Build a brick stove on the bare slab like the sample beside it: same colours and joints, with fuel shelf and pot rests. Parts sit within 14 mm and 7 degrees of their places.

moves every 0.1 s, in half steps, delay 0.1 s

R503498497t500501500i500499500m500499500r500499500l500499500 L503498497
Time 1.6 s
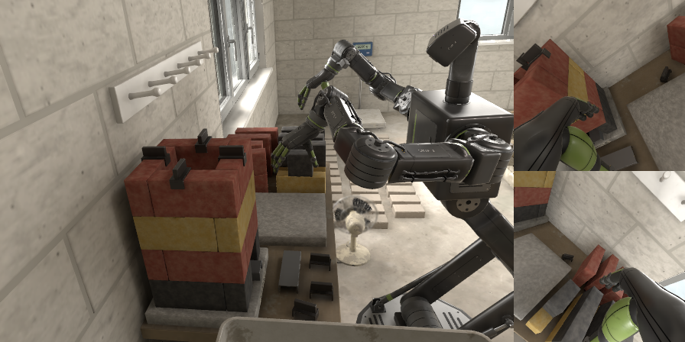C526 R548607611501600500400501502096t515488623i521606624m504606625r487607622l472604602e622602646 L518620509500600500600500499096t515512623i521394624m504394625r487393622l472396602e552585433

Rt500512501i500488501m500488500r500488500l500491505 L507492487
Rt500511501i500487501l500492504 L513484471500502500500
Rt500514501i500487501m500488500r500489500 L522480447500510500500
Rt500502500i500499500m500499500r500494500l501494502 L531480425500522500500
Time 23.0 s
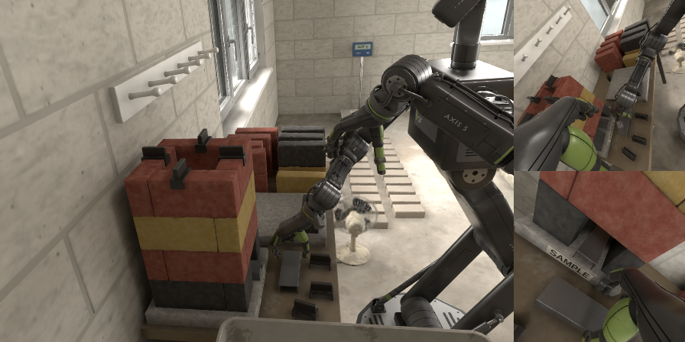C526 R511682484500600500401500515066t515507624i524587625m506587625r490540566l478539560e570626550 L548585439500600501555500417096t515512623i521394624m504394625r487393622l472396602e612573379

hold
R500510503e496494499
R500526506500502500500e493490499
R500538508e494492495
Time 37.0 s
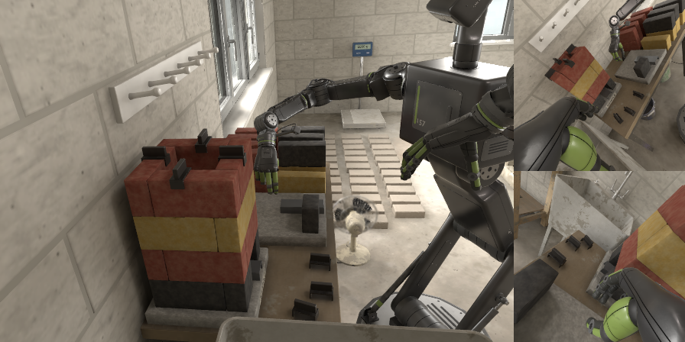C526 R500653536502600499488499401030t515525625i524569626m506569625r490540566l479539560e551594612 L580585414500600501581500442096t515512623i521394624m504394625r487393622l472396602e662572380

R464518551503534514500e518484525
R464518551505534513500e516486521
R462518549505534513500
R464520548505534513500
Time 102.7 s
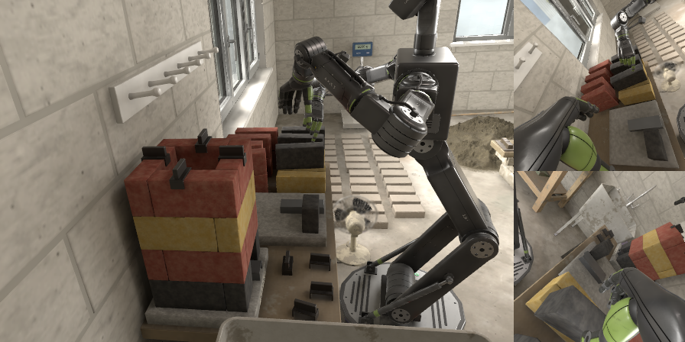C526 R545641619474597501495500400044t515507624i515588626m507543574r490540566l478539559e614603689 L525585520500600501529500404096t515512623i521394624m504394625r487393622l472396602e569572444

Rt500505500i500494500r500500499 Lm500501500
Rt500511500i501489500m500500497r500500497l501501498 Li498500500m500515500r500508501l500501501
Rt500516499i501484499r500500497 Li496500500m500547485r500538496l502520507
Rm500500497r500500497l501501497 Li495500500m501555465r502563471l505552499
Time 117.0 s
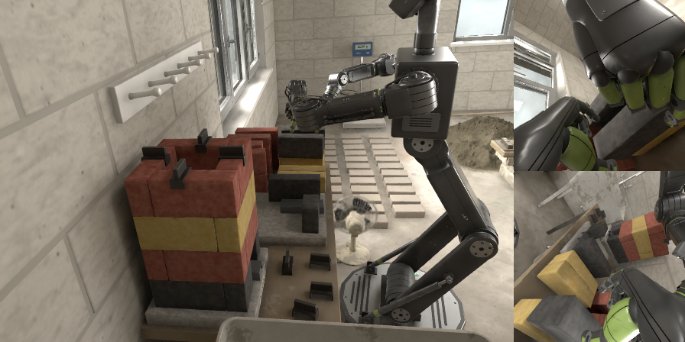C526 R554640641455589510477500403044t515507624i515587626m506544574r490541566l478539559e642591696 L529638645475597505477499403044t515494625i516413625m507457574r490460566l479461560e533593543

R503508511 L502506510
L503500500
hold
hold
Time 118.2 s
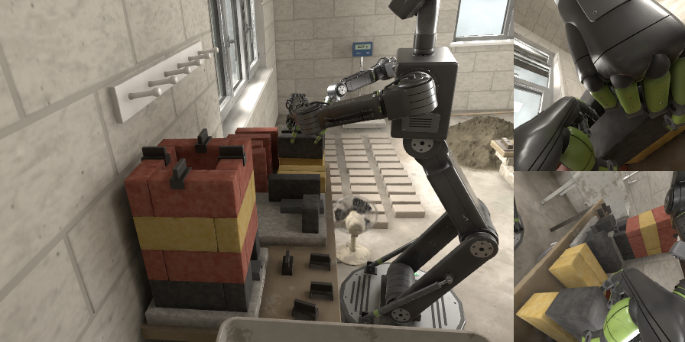C526 R554654643456589511476500403044t515507624i515587626m506544574r490541566l478539559e642595696 L528652648474596506476500403044t515494625i516413625m507457574r490460566l479461560e536598547

hold
R500496497
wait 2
Rt500504500i500497499 Lt500496500i500505500
hold
Rt500504500i500496500 Li500505500
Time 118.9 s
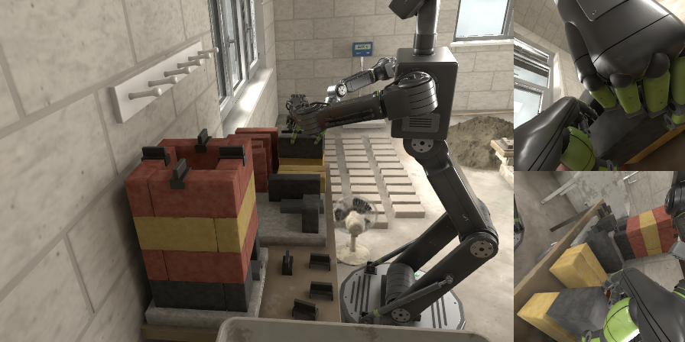C526 R554654642456589511476500403043t515507624i516586626m506544574r490541566l478539559e642595696 L528652648474596506476500403042t515493625i516414625m507457574r490460566l479461560e536598547

Rt500504500i500495500 Lt499496500i499505500
Rt500504500i500495500 Li499505500
Ri500495500 Lt500497500i500505500
Rt500498500i500495500 Lt500501500i500501500
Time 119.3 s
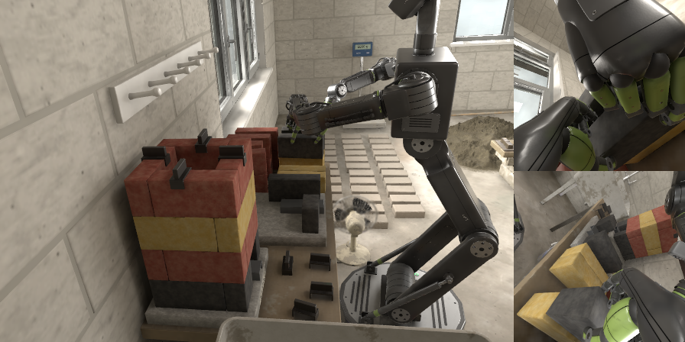C526 R554654643456589511476500403036t515512624i516580625m506544574r490541566l478539559e642595696 L528652648474596506476500403035t515489625i515420626m507457574r490460566l479461560e536598547

Rt500504500 Lt501489499i501511499m500500499r500500498l500499499
Rt501516498i501484498m501500498r500500497l501501498 Lt501477497i502522496m500500497r500500497l500500497
Rt502528495i503474494m501500497 Lt502470494i503530492l501500497
R501494499t502530493i503471492r500500497l501501497 L501494499i504530492m500500497r500500497l501500497
R501488499t502532493i503469492m500500497r500500497 L501486499t502469493i504532491m500500497r500500497l501499497
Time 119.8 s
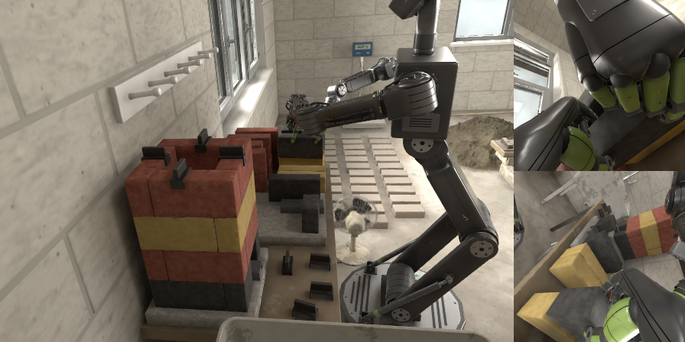C526 R554654643456589511476500403032t515514624i516578625m507544572r490541564l479540557e642595696 L528652648474596506476500403031t515486624i514423625m507457571r490460563l479461557e536598547

R503478497t502531493i503469491m500500497l501500498 L501476499m500500497
R501464496m500500497r500500497l500500498 L503464497m500500497r500500497l500500498
R503456494m500500497r500500497l500500498 L503450497m500500497l500500498
R504452496 L503444497t501468492m500500497r500500497l500500498
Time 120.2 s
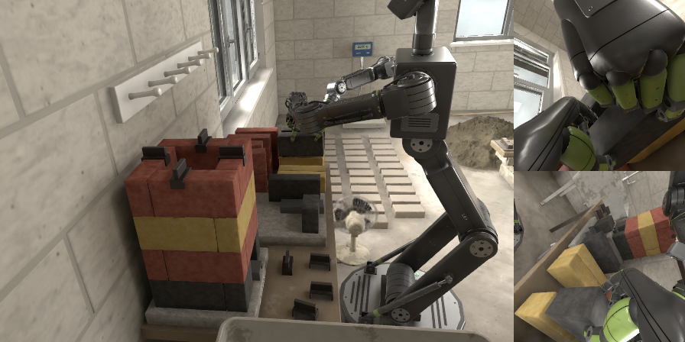C526 R553650643456589511476500403032t515514624i516577625m507544568r490540561l479540555e643594696 L528649648474597506476499403032t516487625i515423625m507457567r490460560l479460554e536597547

R504458496m500500497r500501497l500501498 L506446497
R504474496 Lm500499498r500499498l500499498e497480506
Rm500500497r500501497l500501498
hold
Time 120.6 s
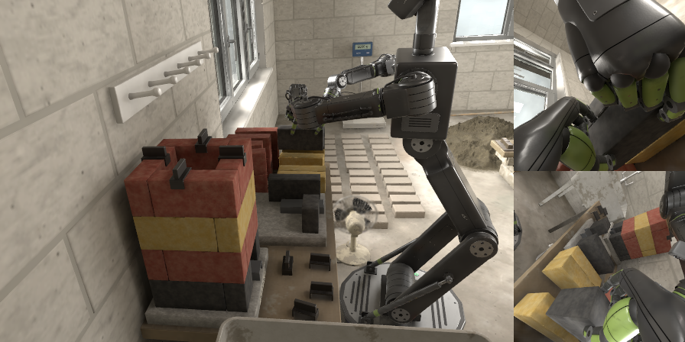C526 R554643643456589511476500403032t515514624i516577625m507544565r490541558l478541553e643591696 L529643648474596506476500403032t516486625i515423625m507456564r491459557l479460552e534593546

L503488497t500468492m500499498r499499499l500499499
Rm500501499r500501499l500501499
hold
R504494493 L504486496r500498499
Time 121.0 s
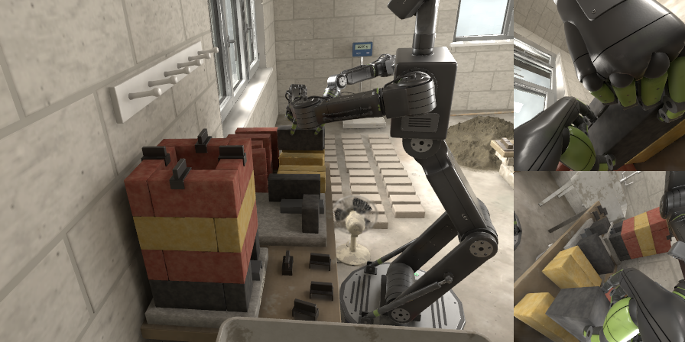C526 R553644643456589511476500403032t515514624i516577625m507545563r490542556l478542551e643591696 L528643648474596506476500403032t516486625i515423625m507455562r490458556l478458551e534592546

L504486496
hold
hold
R504484484 L502480486
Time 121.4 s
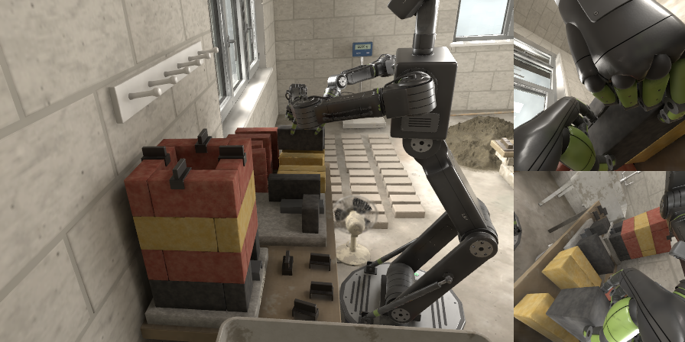C526 R554644642456589511476500403032t515514624i516577625m507545563r490542556l478542551e643591696 L529642648474596506476500403032t515486625i515423625m507455562r490457556l478458551e534592546

R503476470 L502470472
R501478446e473510500 L501472446
R500486424500498503500e456520495 L499480425501498501500
R500490409 L498488408
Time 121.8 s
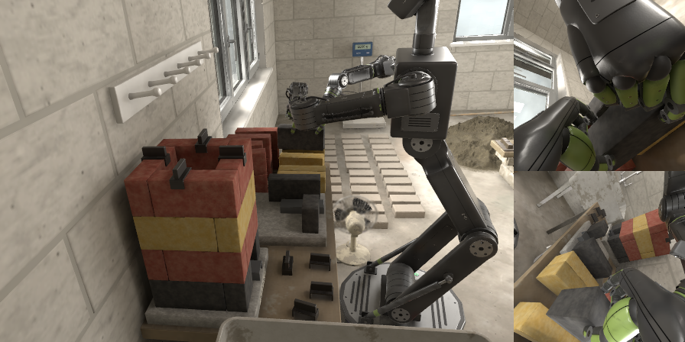C526 R553641635456589511476500403032t515514624i516577625m507545563r490542556l478542551e640593696 L528639640474596506476500403032t515486625i515423625m507455562r490457556l478458551e532591540

R501492402500498503500 L498488402502498504500
R502492401502498504500 L498488400502496504500e487496408
R501492402500498506500 L498486400502496504500e492492405
R501492402500498506500 L498486400500498506500e498490405
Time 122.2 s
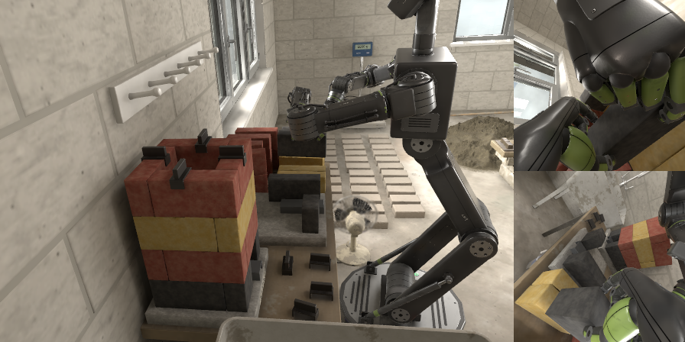C526 R552640614453588511478501403032t515514624i516577625m507545563r490542556l478542551e626602692 L527639619471596507478501402032t515487625i515423625m507455562r490457556l478458551e528591520

R504492402499498504500 L499488401500498506500e505492406
R502490401499498504500 L499488398500498506500e512490402
R501490402502496504500 L498488400500496506500e519492400
R498492402502496504500 L494488401500496506500e525488406
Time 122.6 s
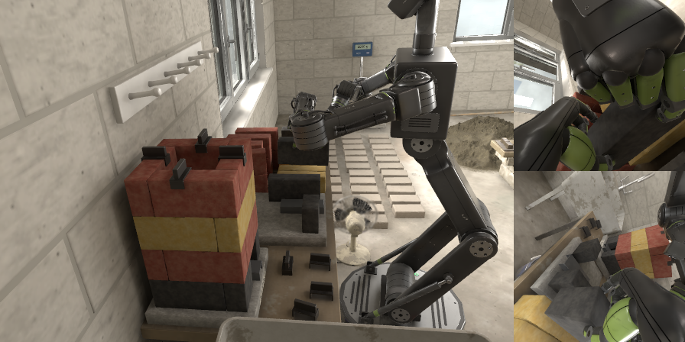C526 R551639593450586510479500402032t515514624i516577625m507545563r490542556l478542551e608613681 L527638598467594507479500402032t515486625i515423625m507455562r490457556l478458551e529590499

R492492405500498506500 L488488401502498504500e533486403
R478492409500498506500 L475488406503498506500e539482408
R464492415500498506500 L459488412502496507500e541482418
R453492421500496506500 L449488417500496506500t499468492e540480431
